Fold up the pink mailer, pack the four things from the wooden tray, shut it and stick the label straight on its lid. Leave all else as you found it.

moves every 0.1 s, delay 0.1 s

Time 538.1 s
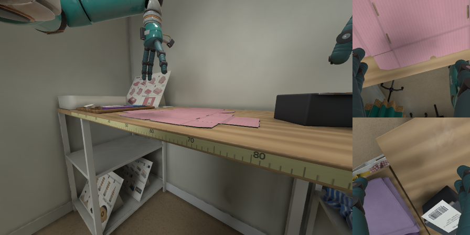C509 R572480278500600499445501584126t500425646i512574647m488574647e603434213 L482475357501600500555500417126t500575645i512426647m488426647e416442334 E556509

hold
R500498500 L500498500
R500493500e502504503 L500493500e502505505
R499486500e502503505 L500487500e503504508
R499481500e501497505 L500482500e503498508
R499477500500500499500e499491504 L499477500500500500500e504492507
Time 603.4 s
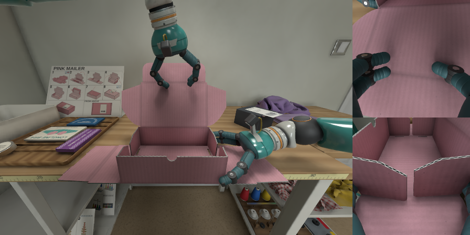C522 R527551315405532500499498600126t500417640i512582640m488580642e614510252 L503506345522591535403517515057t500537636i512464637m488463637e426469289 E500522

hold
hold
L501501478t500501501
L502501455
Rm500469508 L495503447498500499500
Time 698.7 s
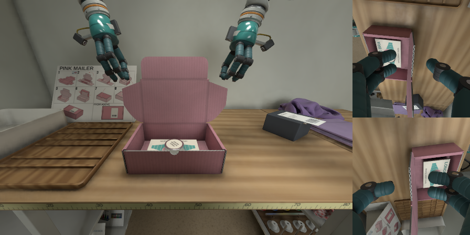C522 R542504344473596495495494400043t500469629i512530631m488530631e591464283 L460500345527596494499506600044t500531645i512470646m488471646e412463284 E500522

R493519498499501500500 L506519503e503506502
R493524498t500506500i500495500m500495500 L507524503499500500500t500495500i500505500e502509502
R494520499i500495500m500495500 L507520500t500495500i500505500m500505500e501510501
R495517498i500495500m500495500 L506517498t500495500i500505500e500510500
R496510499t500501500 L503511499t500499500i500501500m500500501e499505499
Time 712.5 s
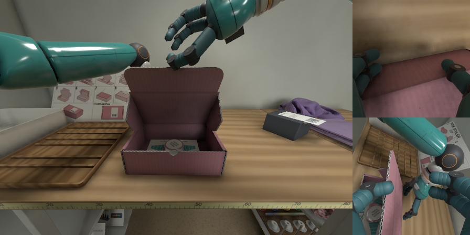C522 R499489318418545534501442581046t500468630i512531631m488531631e606497268 L490543346531595497594469489090t500554646i512447646m488447647e432494285 E500522

R501513482512500500500
R500519472517500500500
R500524468520500500500
R501527469521500500500 L501500500
R500528472521500500500
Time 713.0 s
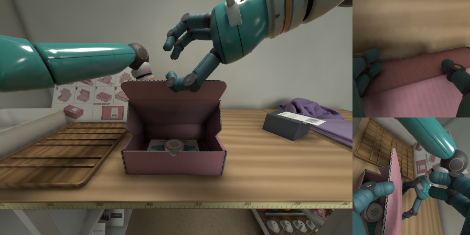C522 R499498306418535545501422563045t500469629i512531631m488531631e611510255 L490543345531595496594469489090t500554646i512447646m488447647e432495285 E500522

R499522478517500500500
R500516486511500500500
R500511493507500500500
R500511496506500500500
R500511498506500500500m500499500
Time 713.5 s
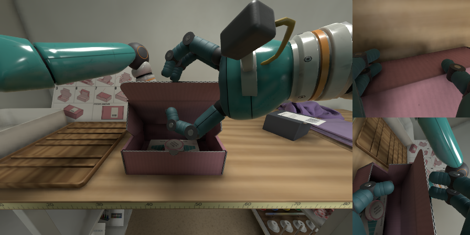C522 R498507298418524552501409542046t500468630i512531631m488532631e611521243 L490543345531595496594469489090t500554646i512447646m488447647e432495285 E500522

R500511500505501500500
R500514501505503499500m500497500
R500517503507505498500
R500518505506506498500
R499516506503507498500m500496499
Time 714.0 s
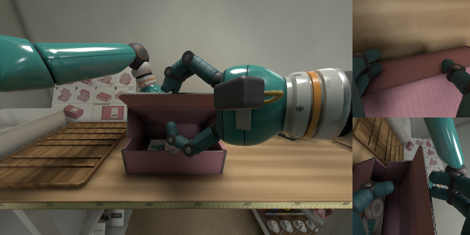C522 R498514298421519558500405531046t500468630i512531631m488532631e608529234 L490543345531595496594469489090t500554646i512447646m488447647e432495285 E500522

R500514507501507498500
R501516511499506498500
R501517515498506497500i500499502 Lm500500499
R502518518497506497500i500498503
R502516517497505497500i500498504m500494499
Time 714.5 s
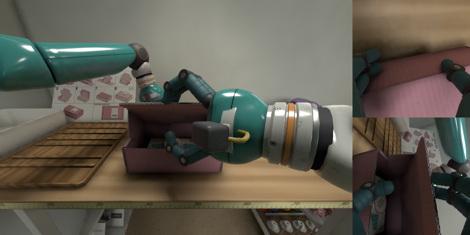C522 R498518300426517566501404527047t500468630i512532627m488533631e602535230 L490543346531595498595469490089t500554646i512447646m488447647e432494285 E500522

R501509512i500500505
Ri500501501m500494499 Lt500501499
hold
Ri500501499m500497500
R501499503t500496505i500508507m500505509 Lt500501500m500500501
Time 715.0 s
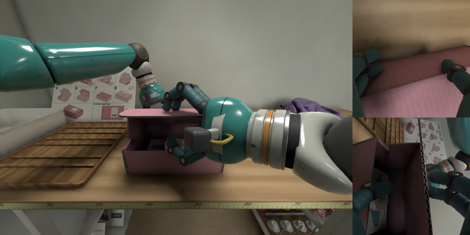C522 R499522304430520568500404529044t500468630i512530631m488529630e600536230 L490543345531595496594469489090t500554645i512447646m488447646e432495285 E500522

R502498506499499500500t500493507m500507510
R503497508498499500500t500494506m500507508
R504497506497499500500m500505505
R503499506494500500500
R502501507490500500500m500502501
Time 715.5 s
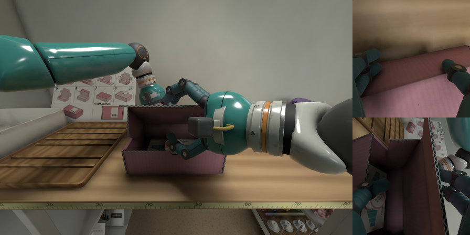C522 R500521307429523567500405532060t500461637i512538638m488539641e602533235 L490543345531595496594469489090t500554645i512447646m488447647e432495285 E500522

R501502509489500500500m500501499 L500500500
R501504510488499500500m500500498
R500503507491499500500m500499498 Lt500500501
Rm500499498
hold
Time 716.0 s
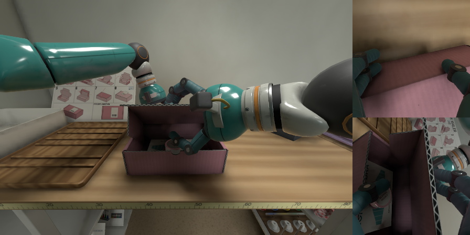C522 R501522311429534562500412548060t500461637i512538638m488539640e603528242 L490543345531595496594469489090t500554645i512447646m488447647e432494285 E500522

hold
R502493489504496502500t500502497i500494493m500495493
R503486479506493504500t500504494e520491490
R502480478502491505500t500504495i500495494m500496494 Lt500500499
R500475483496491505500t500503497i500497498m500501500
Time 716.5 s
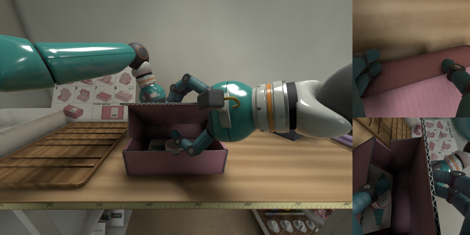C522 R501519306425530559499410544053t500464634i512533633m488534634e607526240 L490543345531595496594469489090t500554646i512447646m488447647e432494284 E500522

R499472489491493504500t500501498i500498499m500501501
R498470493489494503500t500502498
R498469500489496501500t500501501i500500499m500498499
R499469506490498500500t500503502i500497499m500495497
R499471511491499500500t500501500i500500499m500497497
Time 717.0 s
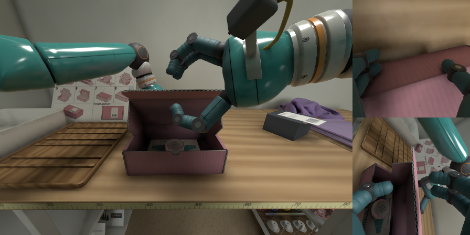C522 R500504301417532545499418557048t500467630i512530631m488534633e613513250 L490543345531595496594469489090t500554645i512447646m488447647e432495285 E500522

R499473513493499500500t500502499i500498500m500498500
R500484508496500500500t500506496i500495499m500496499
R500494503t500499500i500499500m500498499 Lt500500501
Rt500498500i500503501m500501499
R500500500i500504501m500502500
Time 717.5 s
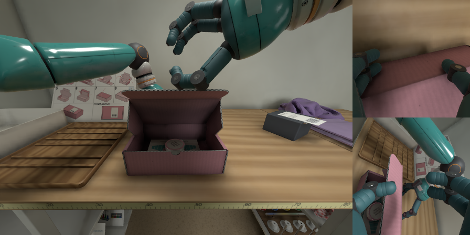C522 R500493305417537541499424565040t500470629i512527630m488528630e612503259 L490543345531595496594469489090t500554646i512447646m488447647e432495285 E500522

hold
Lt500500499
hold
R500501500
hold
hold
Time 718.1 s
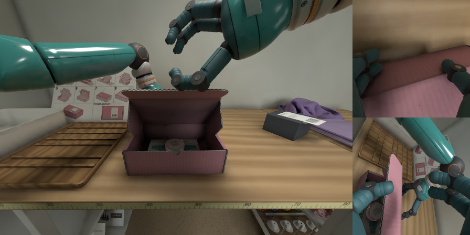C522 R500493305417536541499424565045t500468630i512530631m488530630e612503258 L490543345531595496594469489090t500554645i512447646m488447647e432495285 E500522

hold
R499504502
R498508505501500500500
R498508507
R499507507 Lt500500501
R500506506499500500500
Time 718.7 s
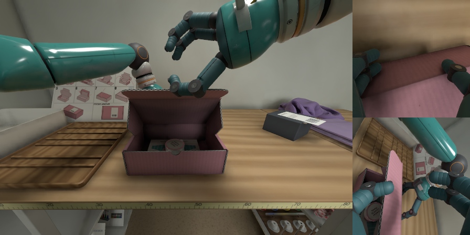C522 R499496308417536542499423564045t500468630i512530631m488530630e611505258 L490543345531595496594469489090t500554645i512447646m488447647e432495284 E500522

R500505505
R500505502
R500508499501500500500
R500511496505501500500 Lt500500499
R500514494508501500500
